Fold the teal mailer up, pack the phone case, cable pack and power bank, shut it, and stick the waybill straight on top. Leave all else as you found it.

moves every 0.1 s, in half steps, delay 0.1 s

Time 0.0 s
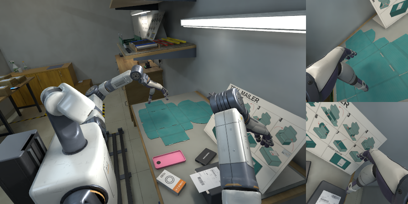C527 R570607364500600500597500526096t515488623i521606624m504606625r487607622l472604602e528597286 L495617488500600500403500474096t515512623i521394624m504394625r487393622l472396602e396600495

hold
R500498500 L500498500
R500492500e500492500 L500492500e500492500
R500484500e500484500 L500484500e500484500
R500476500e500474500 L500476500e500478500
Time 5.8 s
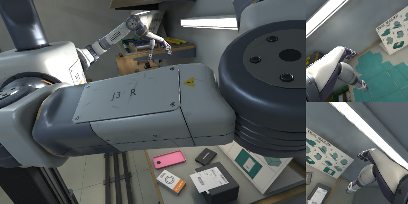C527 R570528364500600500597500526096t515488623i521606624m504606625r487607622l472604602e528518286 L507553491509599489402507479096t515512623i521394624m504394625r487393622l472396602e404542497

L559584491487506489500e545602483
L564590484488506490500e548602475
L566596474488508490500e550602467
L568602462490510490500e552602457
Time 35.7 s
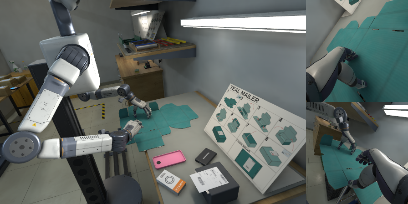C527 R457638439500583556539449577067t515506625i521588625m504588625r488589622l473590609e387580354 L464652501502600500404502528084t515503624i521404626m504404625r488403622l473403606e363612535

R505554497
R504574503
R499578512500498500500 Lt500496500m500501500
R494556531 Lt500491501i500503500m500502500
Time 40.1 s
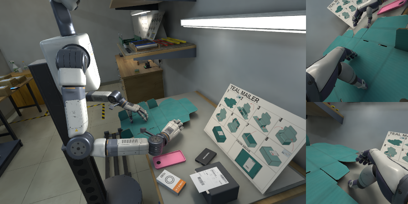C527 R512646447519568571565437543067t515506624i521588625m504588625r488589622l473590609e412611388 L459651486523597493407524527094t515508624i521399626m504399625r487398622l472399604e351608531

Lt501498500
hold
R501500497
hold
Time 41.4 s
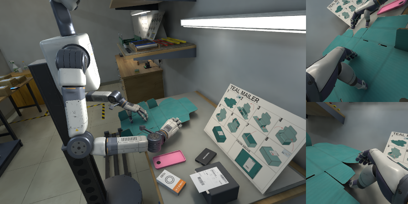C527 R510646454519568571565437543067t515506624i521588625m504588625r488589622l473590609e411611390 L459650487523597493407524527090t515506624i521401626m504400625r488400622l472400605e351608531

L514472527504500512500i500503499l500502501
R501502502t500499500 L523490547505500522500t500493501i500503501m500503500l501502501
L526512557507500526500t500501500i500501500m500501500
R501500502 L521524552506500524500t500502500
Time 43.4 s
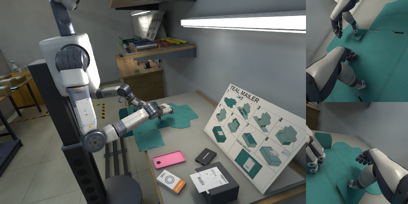C527 R502646486506592539563466570070t516505625i521590626m504590625r488591622l473592608e421614401 L464652500502600499404502527084t516503624i521404625m504404625r488403622l473403606e365612539

R500436504497488520500t500490500r500506500
R502410483498488522500t500494499 Lt497495501m499497500
R490414456501490520500t499499500
R472430434505492518500t499502500
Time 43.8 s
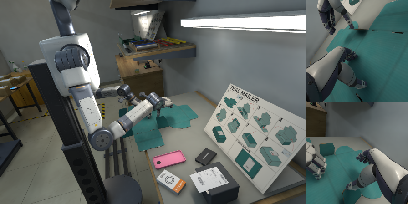C527 R501630483490592537561476575086t516495624i521596625m504596625r488596622l473595607e430612397 L464652500502600499404502527084t515503624i521404625m504404625r488403622l473403606e365612539

R454452418510496515500e465484430
R442472413513498511500e436482425
R436482409513500507500t500501500e415474421 Lt498494501m500496501
R436486409513502502500e405466424
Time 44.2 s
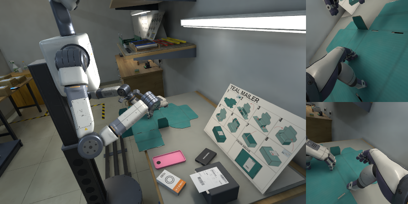C527 R488622465482588544562475575083t515497625i521596625m504596625r488597622l473595607e419608381 L464652500501600499404502527084t515503624i521404625m503404625r488403622l473403606e365612539

R441492409515502499500e395458431
R449502405518504495500e392452442
R467520400519504492500e402454464
R487542398518502488500e425470487 Lm501496500
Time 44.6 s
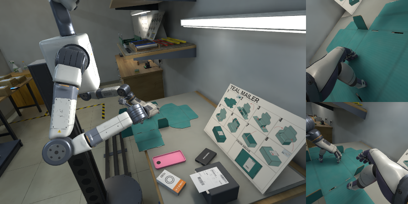C527 R477622445487582555562464569083t515498625i521596625m504596625r488597622l473595607e397598369 L464652500502600499404502527083t515502625i521404625m504404626r488403622l473403606e365612539

R501556400519502485500e449488507 Lt498494500
R508560403518502483500e469502519
R508554412517502482500
R505546427516504478500
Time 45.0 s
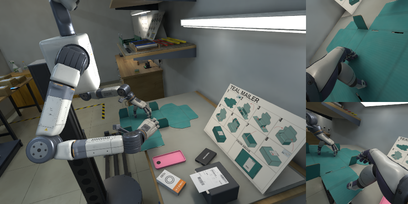C527 R478632425497575566558447562083t515498625i521596625m504596625r488597622l473595607e389598372 L464652500502600499404502527084t515503624i521404625m504404625r488403622l473403606e365612539

R504532452510504481500 Lt497494501m500497501
R503516480
R504504498
R503502501498500501500
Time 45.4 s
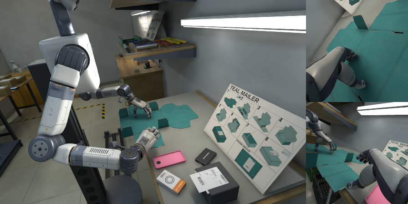C527 R478636418505571570554439558083t515498625i521596625m504596625r488597622l473595607e388599375 L464652500502600499404502527084t515503624i521404625m504404625r488403622l473403606e365612539

hold
R504514503
R502538504 Lm500497500
R500562509
R499576519
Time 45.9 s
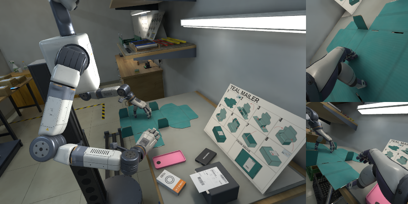C527 R478642419505572570554440558083t515498625i521596625m504596625r488597622l473595607e389601378 L464652500502600499404502527083t515502624i521404625m504404625r488403622l473403606e365612539

R496564531
R492536545
R494496544497498499500 Lt497493501
R496460531495496498500
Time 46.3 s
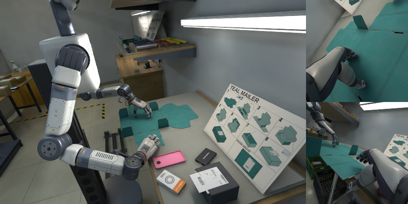C527 R476652426505572570554440558083t515498625i521596625m504596625r488597622l473595607e389604383 L464652500501600499404502527084t515503624i521404625m504404625r488403622l473403606e365612538

R499436523489492497500
R500426530486490496500
R498422539486488496500t502503501 Lm501498501
R497424545486488496500t502504501
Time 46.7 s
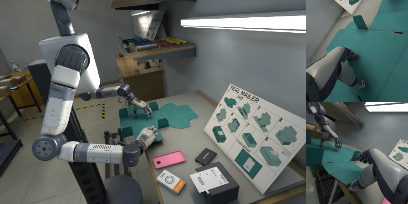C527 R476639431503577564549443566086t514495624i521596625m504596625r488597622l473595607e387600378 L464652500501600499404501527084t515503624i521404625m504404625r488403622l473403606e365612538

R497428549486488494500
R495434555484488495500t501504500
R494442562484488495500t501504500 Lt497493500
R494452569484486495500
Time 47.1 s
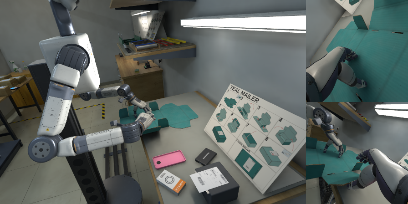C527 R474624441500584554540450577083t515498624i521596625m504596625r488597622l473596607e391598372 L464652500502600499404502527084t515503625i521404625m504404625r488403622l473403606e365612538

R490462575484486495500
R489472581483486493500
R489484583481486494500t500502500
R489496585482486496500t499501500
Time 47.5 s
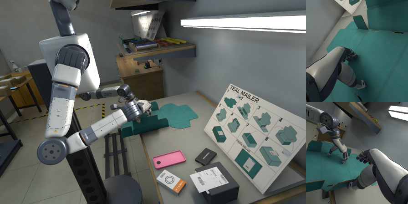C527 R471617456499590543530459586082t516499624i521596625m504596625r488597622l473596607e402602373 L464652500502600499404502527084t515503624i521404625m504403625r488403622l473403606e365612538

R489504581485488497500e551534550 Lm501499501
R489508574485488497500t499501501e542532554
R480506547481494499500e523522540 Lt497492501
R464504505474506502500e498508517
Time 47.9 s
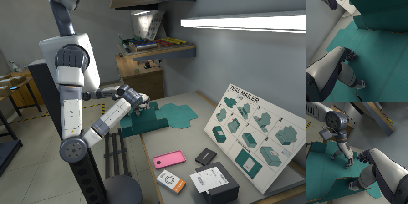C527 R468618470498594533522468592083t515498624i521596625m504596625r488597622l473596607e410607381 L464652500502600499404502527084t515503624i521404625m504403625r488403622l473403606e365612538

R459506486467518506500t500501500e480508517 L498520501m500499500
R472514490462530509500e482516543
R484522504461538507500t501500500
R484528508460542505500 Lt498492502m500500501
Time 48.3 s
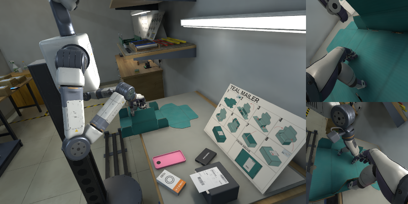C527 R460620469497600508536494593082t514499625i521596625m504596625r488597622l473596607e407611390 L464652500502600499404502527084t514502624i521404625m504403625r488403622l473403606e365612538

R477530508463542504500t502500500e481512553
R475532504469540501500e489506531 Lm500500501
R479532502474538498500t501500500e494504519
R483532502478536498500t500499500e497502511 Lt499495500i500502500m500501500
